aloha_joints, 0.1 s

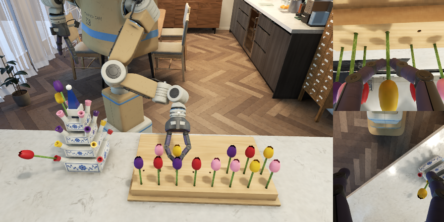R joints 116 -16 -90 87 -84 25 104, 282 37 340, 0 0 -100, 0 100 0, 126, tips 0 -74 146, 0 74 147. L joints 52 4 129 107 -37 -78 -154, 245 658 114, 56 49 -67, -66 75 0, 3, tips 0 10 147, 0 -11 147. Torso joints 742. Base. Camera 678 1019 714, -59 -57 -57, -69 73 0
[0.911, 0.070, 2.257, 1.867, -0.645, -1.353, -2.693, 0.03, 0.000, 0.010, 0.147, 0.000, -0.011, 0.147, 2.028, -0.280, -1.562, 1.513, -1.472, 0.444, 1.817, 1.00, 0.000, -0.074, 0.146, 0.000, 0.074, 0.147, 0.742, 0.000, 0.000, 0.000]

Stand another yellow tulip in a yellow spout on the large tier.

[0.911, 0.071, 2.258, 1.866, -0.646, -1.354, -2.694, 0.00, 0.000, 0.005, 0.144, 0.000, -0.002, 0.142, 2.028, -0.281, -1.562, 1.512, -1.472, 0.444, 1.817, 1.00, 0.000, -0.074, 0.146, 0.000, 0.074, 0.147, 0.742, 0.000, 0.000, 0.000]
